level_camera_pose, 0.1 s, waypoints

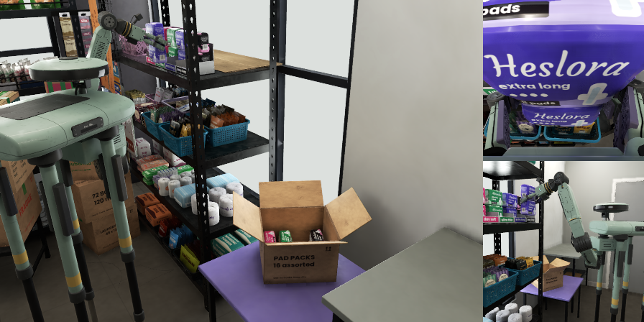R -386 228 1884, 73 47 49, 55 0 -83, 86. Base. Camera 1641, -1 40 92, 100 2 0
R404557721573547549555500417086 B500500500

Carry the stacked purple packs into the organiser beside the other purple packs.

R408557724574546549555500416085
